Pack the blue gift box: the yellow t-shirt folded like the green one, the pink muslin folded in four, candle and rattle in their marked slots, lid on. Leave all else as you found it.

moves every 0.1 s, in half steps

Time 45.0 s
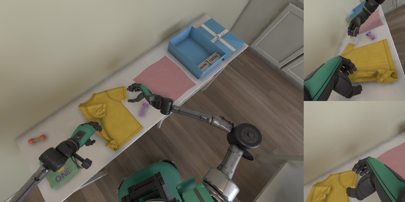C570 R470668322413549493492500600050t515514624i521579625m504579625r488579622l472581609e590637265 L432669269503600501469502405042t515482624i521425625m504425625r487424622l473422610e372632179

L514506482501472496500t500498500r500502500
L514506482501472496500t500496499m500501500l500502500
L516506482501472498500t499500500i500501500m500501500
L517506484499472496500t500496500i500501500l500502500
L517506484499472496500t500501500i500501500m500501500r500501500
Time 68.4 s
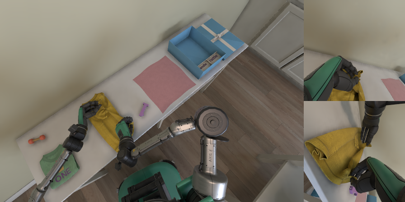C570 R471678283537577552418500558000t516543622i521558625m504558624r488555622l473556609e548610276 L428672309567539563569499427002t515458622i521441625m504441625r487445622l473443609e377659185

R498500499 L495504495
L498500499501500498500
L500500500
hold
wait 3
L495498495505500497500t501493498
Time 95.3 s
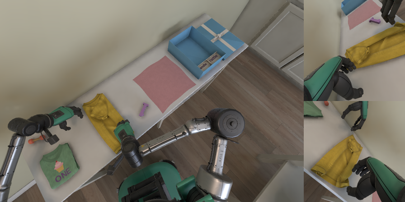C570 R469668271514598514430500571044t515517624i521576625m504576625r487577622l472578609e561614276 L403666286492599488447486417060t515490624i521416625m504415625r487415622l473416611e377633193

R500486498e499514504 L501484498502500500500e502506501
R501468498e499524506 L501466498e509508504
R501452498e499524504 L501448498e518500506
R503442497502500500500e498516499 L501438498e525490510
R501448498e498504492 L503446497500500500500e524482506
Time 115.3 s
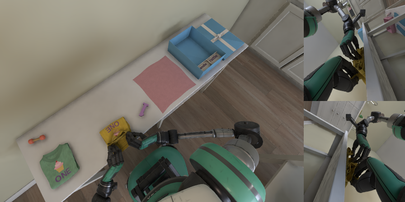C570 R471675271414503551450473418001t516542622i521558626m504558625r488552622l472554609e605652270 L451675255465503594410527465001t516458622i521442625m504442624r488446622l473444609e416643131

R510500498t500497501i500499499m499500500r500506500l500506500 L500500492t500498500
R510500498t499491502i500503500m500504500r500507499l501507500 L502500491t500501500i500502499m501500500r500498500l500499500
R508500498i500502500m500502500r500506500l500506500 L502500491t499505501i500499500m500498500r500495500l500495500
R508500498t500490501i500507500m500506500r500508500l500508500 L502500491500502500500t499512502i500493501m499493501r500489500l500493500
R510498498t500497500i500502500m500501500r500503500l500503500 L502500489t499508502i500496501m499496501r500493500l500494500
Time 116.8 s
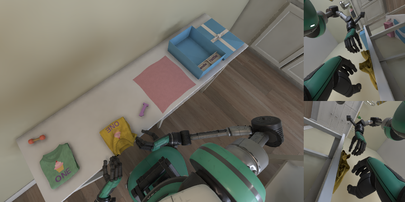C570 R486673269414510550449472419037t515521624i521573626m504573625r487574622l472576609e615635272 L450672240466510594411529465036t515478625i521427626m504427625r487427622l473425609e412627125

R523492501495500497500t500498500i500502500m500502500e506460515 L495492479497500497500t500503500i500498500m500498500r500498500l500498500
R515494501m500501500e501472514 L496494484
Re500486508
R502498500
hold
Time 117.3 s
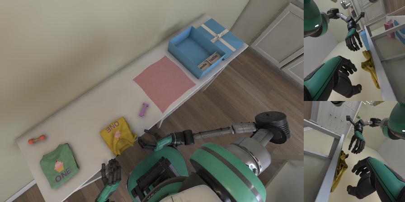C570 R489672269414511550449471419040t515519624i521574626m504574625r487574622l472577609e615629274 L450671238466511593411529464039t514480625i521426626m504426625r487426622l473423609e412622124

hold
hold
B496500500
B483501500
B467502501
L506496492500500500500 B454502502
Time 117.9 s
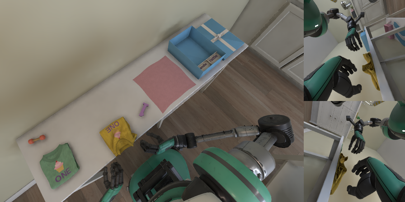C570 R493672263414512550449470419040t515519624i521574626m504574625r487574622l472577609e619629270 L454672232466512593411529464039t514480625i521426626m504426625r487426622l473423609e415622119

B450502502
L503498495 B456502501
B472502501
hold
hold
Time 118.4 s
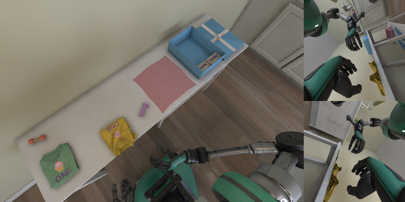C570 R503671249414511550449471419040t515519624i521574626m504574625r487574622l472577609e629629256 L464671217465511593412529464040t514480625i521426626m504426625r487426622l473423609e426621104

hold
hold
hold
hold
hold
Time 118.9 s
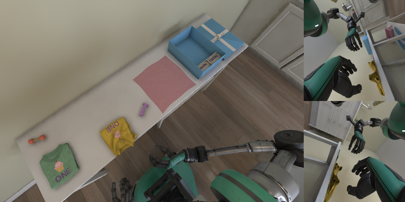C570 R503671250414511550449471419040t515519624i521574626m504574625r487574622l472577609e629629256 L464671218466511593412529464040t514480625i521426626m504426625r487426622l473423609e426621105

hold
hold
hold
R496494501498502499500r500501500l500501500 L492494502497504503500
R491490504493502498500t500499500i500501500m500501500 L483488506491506506500
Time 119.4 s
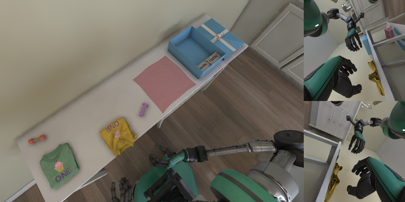C570 R502671250415512550448470420040t515519624i521574626m504574625r487575622l472577609e629629256 L462671219467513594411528465040t514480625i521426626m504426625r487426622l473423609e426621105

R483488508493502496500r500501500 L477486514489506507500
R480492511495500495500t500498500i500502500m500501500r500501500l500501500 L475488516489506507500
R477492514499498494500i500501500m500501500r500501500 L474488519489504505500
R475494514500496492500i500501500m500501500r500502500l500502500 L472488521487504505500t501500500i500501500m500501500l500501500
R471494515500496490500m500501500r500501500 L471488524486502503500
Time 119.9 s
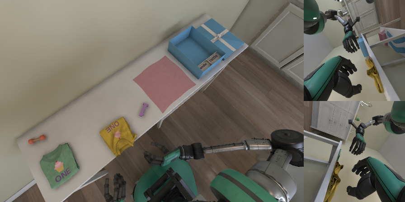C570 R496669253415519549448471420044t514518624i521576626m504576625r487577622l472579609e627632257 L456668223470521593408519466039t515480625i521426626m504426625r487426622l473424609e424614106

R469496516498498490500t501499500i500501500m500501500r500501500 L468488522486500503500t500499500
R469494516494502491500m500501500r500501500 L468486522486498503500
R468494514490506492500t500498500i500502500m500502500r500502500l500501500 L470484522486498503500
R468494512488508493500 L470482520486498501500
R466494512486510495500t500498500i500502500l500502500 L468482520485496499500r500501500
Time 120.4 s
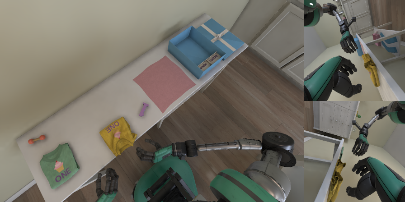C570 R488669257418528550443469424048t515516624i521578626m504578625r487579622l472580609e624641256 L448665229468531589408513463038t515479625i521427626m504427625r487426622l473424609e424610106

R466492512485510496500m500501500r500501500 L467482518485494497500
R466492512484512494500t500498500i500501500m500501500r500502500l500502500 L469480518485492497500i500501500m500501500
R468492512482514494500m500501500 L471480515485490497500
R467492510480514495500i500502500m500502500l501502500 L471478515486490495500t500499500l500501500
R469492508478516495500t500499500 L471476515486488493500
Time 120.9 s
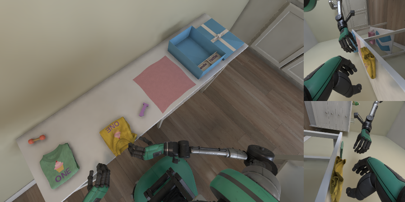C570 R480667260426540554433461436051t515514624i521580626m504580625r487580622l472583609e616659244 L440661233463544582412511454036t515479625i521428626m504428625r487427622l473425609e423609107

R469490508478516495500t500498500m500502500r500502500l500501500 L473478515486488493500r500501500
R471490507479518497500e434570413 L474478512486486493500
R470490505479520497500t500498500i500502500m500501500l500501500e428560415 L476476510486484491500i500501500
R474490502477520497500m500501500e426550415 L475474508487482491500
R476488502477520499500t500498500m500502500r500501500l500502500 L479476505487482491500t500498500i500501500m500501500r500501500l500501500
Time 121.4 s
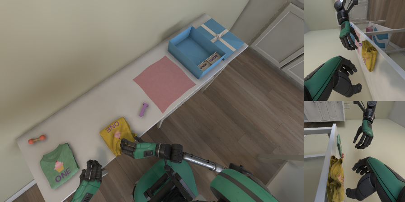C570 R474666262436553556423453457056t515512624i521582626m504582625r487582622l472585609e599676224 L434655235456556570420510441036t515479625i521429626m504428625r487428622l473425609e423610107

R478488501478522501500t500499500 L481478505489482488500t500499500
R479490499478522501500t500498500i500502500m500502500r500502500l500502500e436518431 L481476505488482486500t500499500
R483490498476522502500l500501500e445510443 L479478507490480484500
R485490497476524504500r500502500l500501500e453504452 L480480509493478481500e493514512
R487488497477524506500m500501500e457500451 L479484513494478477500e491514514
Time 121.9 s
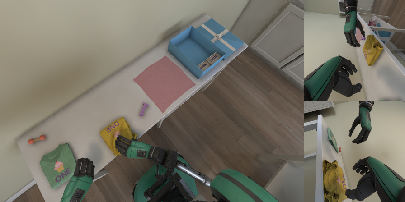C570 R469664263446563556418445484060t515510624i521584626m504584625r487585622l472587609e584680207 L428651236454568557433515427034t515478625i521429626m504429625r488428622l473426609e422613109

R490490494479522505500e465498459 L477486514496478476500e492516516
R495494497486514503500e492502502 L486494510498484482500
Re520506549 L495498503
R500500502500502500500e534506580
Re535502586
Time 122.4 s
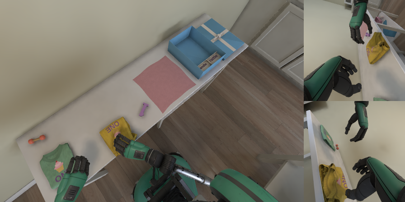C570 R469663262450567555419442495060t515509624i521584626m504585625r487585622l472587609e583681211 L426650237456573552442520421034t515478625i521429626m504429625r488428622l473426609e420616112

Re531496587
Rt500499500i500501500m500501500r500501500l500501500e529492586 Lm500501500l500501500
R500498500495506503500e508496543 L493496504498494492500
R497494497485516506500t500499500e486506491 L484492510497484480500t500499500i500501500r500501500
R496490493480522509500t500498500i499502500m500501500r500501500 L477490514497478472500
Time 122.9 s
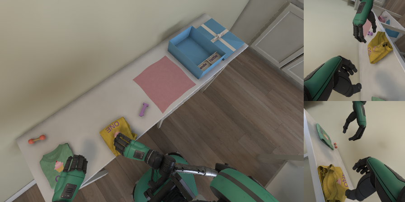C570 R468663262451568554420441502062t515509624i522585626m504585625r487586622l472588609e587680224 L425649238458576549447523418033t515477625i521429626m504429625r488429622l473427609e420617113

R498490490478524512500e470508445 L475490514499476469500
R500492490478524512500i500502500m500501500r500502500l500501500e477504454 L477490514498476467500
R502492491480524511500t500498500m500502500l500502500e481502465 L479490513496476468500
R500494492482524512500e483500471 L479492513497478470500
R496498493482524512500i500501500r500501500e482502476 L481494513497478470500t500499500m500501500l500501500
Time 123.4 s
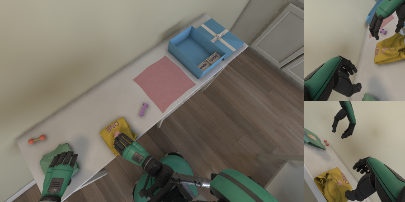C570 R468661260455573551431435532066t515506625i521587626m504588625r487588622l472589609e581681213 L419648242473588539475532409032t515477625i521430626m504430625r488429622l473427609e418622118

R488500495484522512500l500502499e475502481 L480494511497480470500
R485502497486522512500t500499500i500502500m500501500r500501500l500503499e472502488 L480494511497480470500
R485506497488522511500i500501500e474502496 L482496511497482472500
R485506497488522511500t500498500i500501500m500501500r500501500e476502502 L484494512497482472500i500501500r500501500
R485506497490520511500e479502507 L484496510496484474500
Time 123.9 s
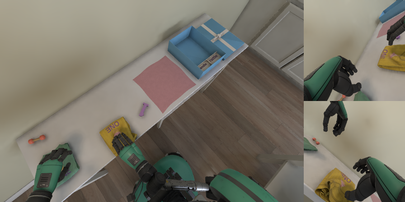C570 R465662259457575550446434552069t515505625i521589626m504589625r487589622l472591609e575682211 L415646244490594533499533406031t515476625i521430626m504430625r488430622l473427609e417626123

R487504499493518512500e480504511 L486496510496486476500
R491504498496512507500e486504512 L491498506496490484500
R496502499499506502500 L497500503498496492500
hold
hold
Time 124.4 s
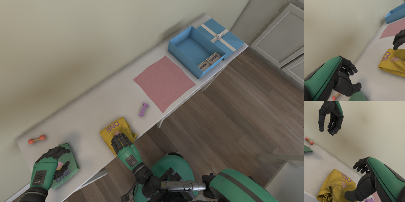C570 R463663259458574552453433557070t515504625i521589626m504589625r487589622l472591609e572682213 L414646245498595531508531405030t515476625i521431626m504430625r488430622l473428609e416628126

hold
R502512500e509500510
R502524500e517500520
R502536500e523500534
R502544500e524500541
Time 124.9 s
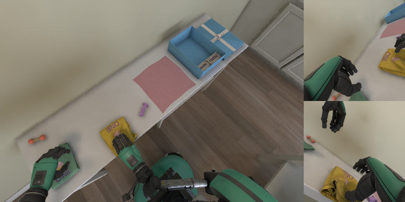C570 R464668258457574552452433557070t515504625i521589626m504589625r487589622l472591609e574682216 L414646245498595531507531405030t515476625i521431626m504430625r488430622l473428609e416628125

R504550499e525498543
R504552499e524498529
R504548499
R503548497
R502538500
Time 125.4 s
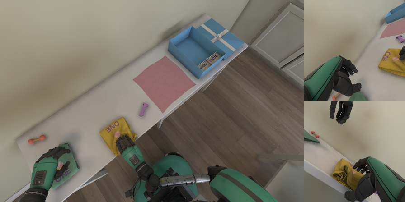C570 R464680258457574552452433557070t515504625i521589626m504589625r487589622l472591609e580682222 L414646245498595531507531405030t515476625i521431626m504430625r488430622l473428609e416628126

R501528498
R500520500
R500518500
R500514502
R500514500
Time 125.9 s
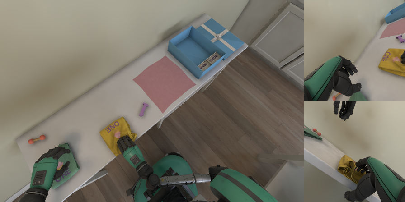C570 R464685258457574552452433557070t515504625i521589626m504589625r487589622l472591609e581682222 L414646245498595531507531405030t515476625i521431626m504430625r488430622l473428609e416628126

R500510500
R500508500
hold
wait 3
R500500500
R500502500
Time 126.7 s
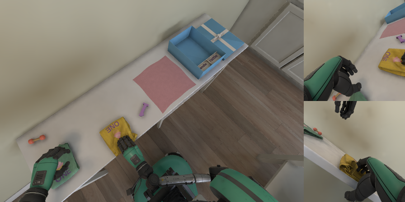C570 R464687258457574552452433557070t515504625i521589626m504589625r487589622l472591609e581681222 L414646245498595531507531405030t515476625i521431626m504430625r488430622l473428609e416628126

hold
R500502500
R500504500
hold
R500504498500500502500t500502500m500499500r500497500l500497501
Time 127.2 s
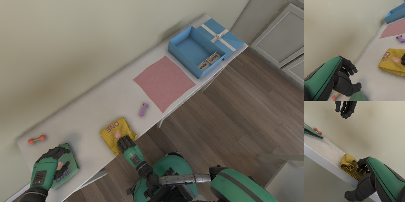C570 R464688258457574552452433557070t515504625i521589626m504589625r487589622l472591609e581681222 L414646245498595531507531405030t515476625i521431626m504430625r488430622l473428609e416628126

R503502497t501507500i500497500m500498500r500495500l500495501
R505502495502500501500t500501500i499500500m500499500r500498500l500498500
R508502492502500501500t500505500i500497500m500498500r500496500l500497499
R509502487503500503500t500499500i500498500r500501500l500504499
R509500487503500503500t500502500i500499500m500499500r500498500l500500499
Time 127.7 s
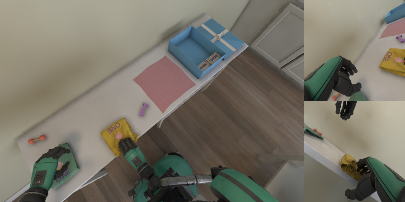C570 R466688256456572553454431556064t515509625i521588625m504587625r487586622l473587610e583681221 L414646245498595531507531405030t515476625i521431626m504430625r488430622l473428609e416628126

R509502487503500503500t500507500i500496500m500497500r500497500l500499499
R509502487505500503500t500501500r500499500l500500499
R509502487505500503500t500503500i500498500m500498500r500497500l499499500
R510502489503500503500t500498500i500498500m500498500r501500500l500501500
R510502489503500503500t500501500i500499500m500499500r500497500l500497500
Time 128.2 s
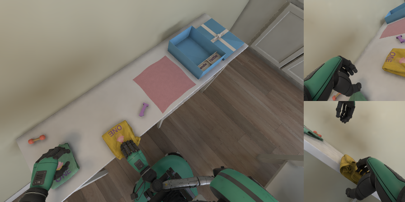C570 R468688254454569556456428553059t515512625i521586625m504585625r488583622l473585609e586680220 L414646245498595531507531405030t515476625i521431626m504430625r488430622l473428609e416628126

R508502490t500505500i500497500m500498500r500497500
R504502493t500499500i500496500m500497500r500499500l499500500
Rt500504500i500497500m500498500r500498500l500499500
R502500500500500500500t500497500i500496500m500498500r500501500l500502500
Ri500496500m501498500
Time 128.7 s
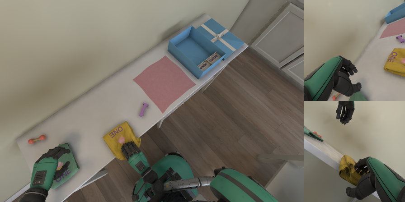C570 R469688252453568556457427552056t515514625i521585625m504584625r487582622l472584609e588680220 L414646245498595531507531405030t515476625i521431626m504430625r488430622l473428609e416628126

Ri500496500m501497500
Ri500496500
Ri500496500
Ri500495500
Rm500497500
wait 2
R499502502500500502500t500501500i500498500m500499500r500496500l500496500
R499500502502500501500t500505500i500497500m500498500r500494500l500494500
R497498503505500503500t500501500i500498500m500497500r500498500l500498500
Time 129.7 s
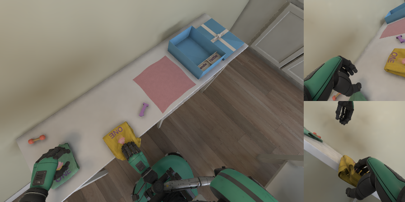C570 R469688253452567557458426551053t515514625i521582626m504582626r487579622l472581609e588680220 L414646245498595531507531405030t515476625i521431626m504430625r488430622l473428609e416628126

R497498503505500503500t500504500i500495500m500494500r500496500l500496500
R497498505505500503500t500504500i500495500l500497500
R497496505503500503500i500495500m500494500r500495500l500495500
R497496503503500503500t500504500i500495500m500495500
R499496502505500503500t500504500i500494500m500494500r500495500l500496500
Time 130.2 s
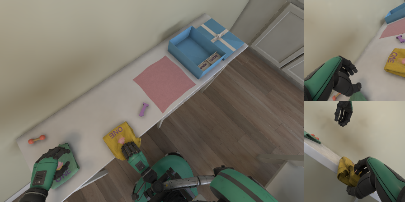C570 R468687253450563560460422549042t515519625i521576626m504575626r487574622l472576609e587680221 L414646245498595531507531405030t515476625i521431626m504430625r488430622l473428609e416628126

R499498502505500503500t500505500i500494500
R499498502503500503500t500503499i500498499m500498499r500495500l500495500
R499496502t500509498i500494499m500496499r500495500l500495500
R499494502t501514496i500491498m500494498r500495500l500495500
R499494502t501514497
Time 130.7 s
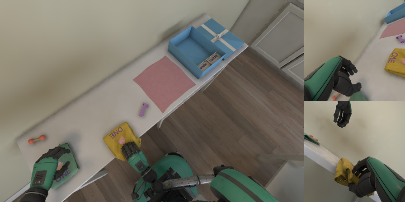C570 R467686254449561561461421547022t516532622i521568624m504569625r487567622l472569609e587680222 L414646245498595531507531405030t515476625i521431626m504430625r488430622l473428609e416628126

R498494500t501510498i499493499m500495499r500497500l500498500
R500494500r500497500l500498500
R500494500t500504500i500495500m500496500r500497500l500497500
R500494502500500498500t500504499i500495499m500496500r500497500l500496500
R499494502t500504499i500495499m500496500r500497500
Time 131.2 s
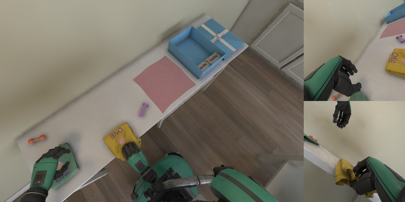C570 R467684254450561561461421547009t516539621i521563624m504563624r487563622l472564609e587680222 L414646245498595531507531405030t515476625i521431626m504430625r488430622l473428609e416628126

Rt500505499i500494499m500496500r500496500l500497500
R500496500m500497499l500497500
Ri500495499m500497499r500497500
Rt500505498i500495498m500497499r500497500l500497500
Ri500495499m500497500
hold
Rt500505499
Rt500506499i499494499m500497499r500499499
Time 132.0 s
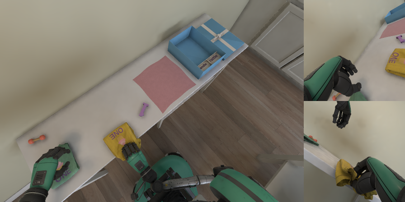C570 R467684254450561561461421547004t516541622i521560625m504560625r487558622l472559609e587680222 L414646245498595531507531405030t515476625i521431626m504430625r488430622l473428609e416628126

Rr500498499l500499500
Rt500507498i500493498m500496499l500498500
Rr500498500
Rt500508497m500496499r500498500
Rl500499500
Ri499493498
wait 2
R499492502498500499500m501496498r500499500
R497484505495500497500
R495474505495500497500t500509497
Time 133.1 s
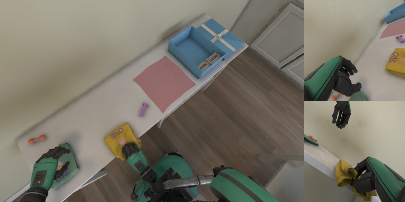C570 R467682255450563560460422548003t516541622i521559625m504558625r487555622l472557609e586680221 L414646245498595531507531405030t515476625i521431626m504430625r488430622l473428609e416628126

R493468506495500495500m500496499
R492462508493500496500
R492462508492500494500i500492498r500499500l501499500
R492464510492500494500e476504504
R491464513492500494500l500499500e472504519
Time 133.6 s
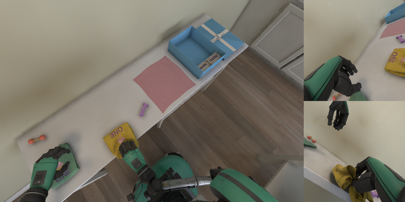C570 R465674256454569556456427553002t516541622i521559625m504558625r487554622l473556609e582681220 L414646245498595531507531405030t515476625i521431626m504430625r488430622l473428609e416628126

R491466513492500494500i500492497m500496498r500499500l500499500e469504532
R491466513492500494500t500510496e465504527
R492472510492500494500e470502522
R494480508495500495500e478500518
R497490503e489498513 L500498498
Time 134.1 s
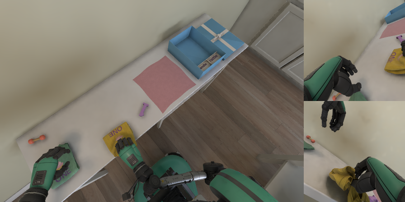C570 R463667259457574551452433557002t516541622i521559625m504557625r487553622l473555609e574682226 L414646245498595531507531405030t515476625i521431626m504430625r488430622l473428609e416628126

Re497500505
hold
hold
hold
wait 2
R497488505e489498521
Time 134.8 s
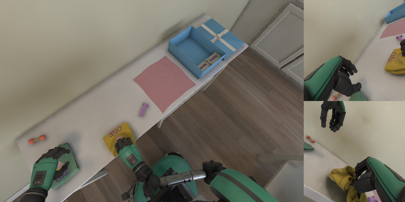C570 R463667259457575551452433557002t516541622i521559625m504557625r487553622l473555609e574682227 L413646245498595531507531405030t515476625i521431626m504430625r488430622l473428609e416628125

R494474510498500499500e477496541
R490460517495500497500e463492552
R488452519495500497500e455490552
R486448520497502497500e450486555
R486448520497502497500e449482554
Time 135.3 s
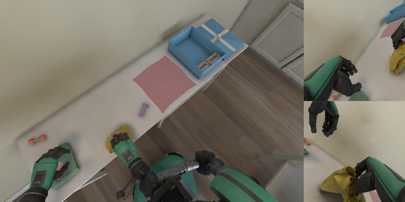C570 R460656263459577549451436559002t516541622i521558625m504557625r487553622l473555609e565680239 L413646245498595531507531405030t515476625i521431626m504430625r488430622l473428609e416628125

R485446522495500497500e450476555
R487448524495498497500e453474553
R491452531495498497500e463478544
R497456538497496497500
R498458542497494497500
